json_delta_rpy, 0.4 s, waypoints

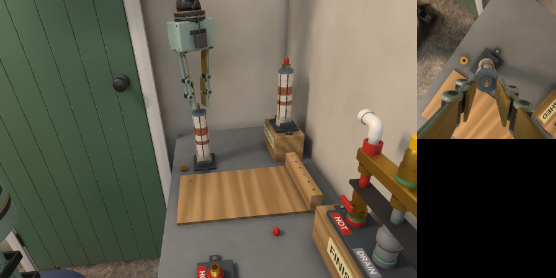R 718 251 247, 0 0 -100, 88 48 0, 34. Base. Camera 737 -580 534, 0 89 -46, 100 -5 -9

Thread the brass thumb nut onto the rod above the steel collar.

{"arm": {"position": {"x": -38.3, "y": -14.0, "z": 32.0}, "rotation": {"roll": 0.0, "pitch": 0.0, "yaw": -20.0}, "grip": 0.25}}
